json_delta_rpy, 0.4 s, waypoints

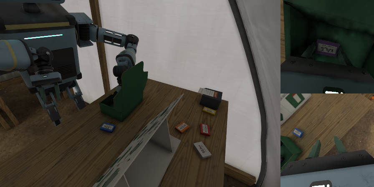R 369 -100 175, 53 -20 -82, -34 -94 0, 45. L 457 283 20, 20 6 -98, 28 -96 0, 69. Base. Camera 1010 -142 544, -59 58 -56, 69 72 1

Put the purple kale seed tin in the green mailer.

{"right": {"position": {"x": 0.0, "y": 0.1, "z": -0.2}}, "left": {"position": {"x": -0.4, "y": 1.0, "z": -1.0}, "rotation": {"roll": -0.1, "pitch": 0.1, "yaw": 0.0}, "grip": 0.76}, "base": {"forward": 0.1, "left": 0.0, "turn_left": 0.0}}
